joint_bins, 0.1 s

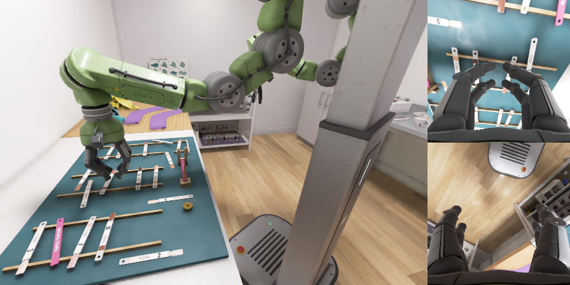R joints -26 -48 78 85 116 153 36, 332 -71 136, 0 0 -100, -28 96 0, 126, tips 18 -74 147, 18 74 147, -18 74 147, -18 -74 147. L joints 66 -7 51 63 128 137 -48, 255 582 70, 0 -1 -100, 36 93 -1, 11, tips 18 14 147, 18 -14 147, -18 -14 146, -18 14 147. Torso joints 748. Base. Camera -244 660 370, 68 -59 -44, -65 -76 2

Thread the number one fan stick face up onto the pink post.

128 128 128 128 128 128 128 255 128 128 128 128 128 128 128 128 128 128 128 128 129 147 115 116 135 118 137 19 128 128 128 128 128 128 128 128 128 128 128 128 128 128 128 128
